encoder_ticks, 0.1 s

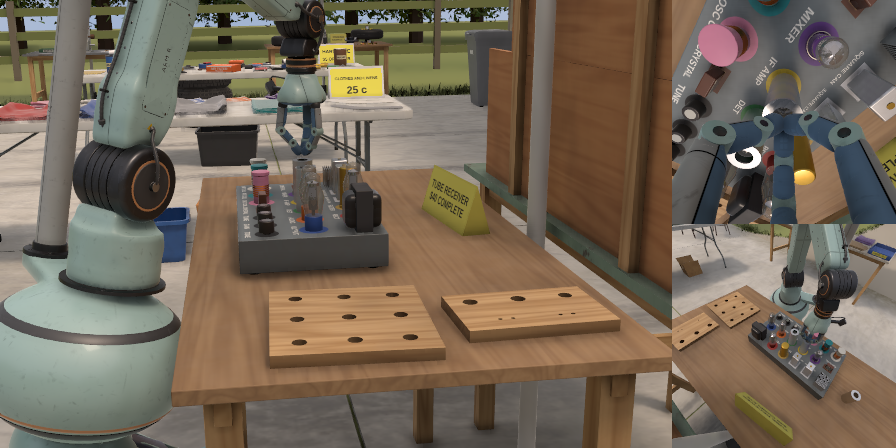R joints -25 3 103 -5 64 42, 377 170 174, -1 0 -100, 96 -26 -1, 0, tips 0 -8 145, 6 4 144, -7 4 144. Torso joints 148. Base. Camera -421 -1279 459, 50 83 -26, 85 -52 -2
1763,2084,3224,1992,2774,2528,0,0,-8,145,6,4,144,-7,4,144,148,0,0,2048

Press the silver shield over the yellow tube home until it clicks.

1763,2084,3225,1992,2772,2528,0,0,-8,145,5,3,144,-6,4,144,148,0,0,2048
